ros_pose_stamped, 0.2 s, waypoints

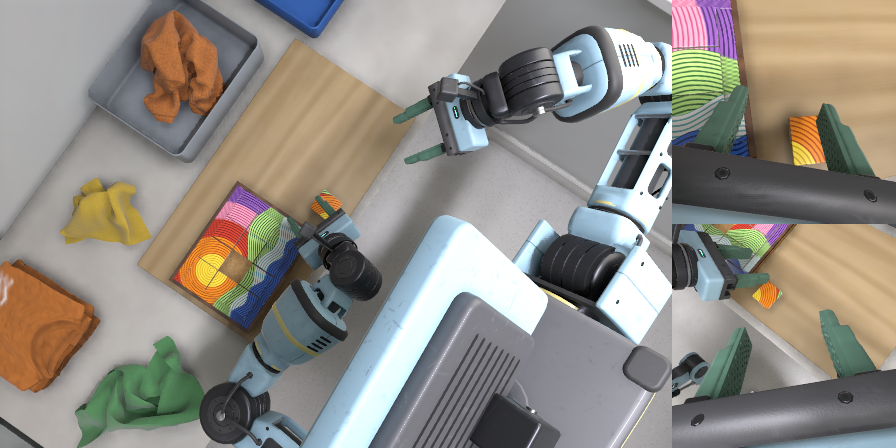R 426 -272 247, 45 54 -71, 77 -64 0, 60. L 509 -83 72, 69 -22 -69, -30 -95 0, 60. Base. Camera 417 -47 993, 3 -6 -100, -82 -58 1
right_pose: {position: {x: 0.4261, y: -0.2722, z: 0.2466}, orientation: {x: -0.838, y: -0.391, z: -0.343, w: 0.162}}
right_gripper: {position: 0.0600}
left_pose: {position: {x: 0.5086, y: -0.0827, z: 0.0724}, orientation: {x: 0.907, y: -0.141, z: 0.392, w: 0.059}}
left_gripper: {position: 0.0600}
base: {forward: 0.0000, left: 0.0000, turn_left: 0.000}

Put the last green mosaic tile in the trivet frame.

right_pose: {position: {x: 0.4259, y: -0.2720, z: 0.2461}, orientation: {x: -0.838, y: -0.391, z: -0.343, w: 0.162}}
left_pose: {position: {x: 0.4951, y: -0.1057, z: 0.0665}, orientation: {x: 0.917, y: -0.072, z: 0.391, w: 0.028}}
base: {forward: 0.0000, left: -0.0001, turn_left: 0.000}
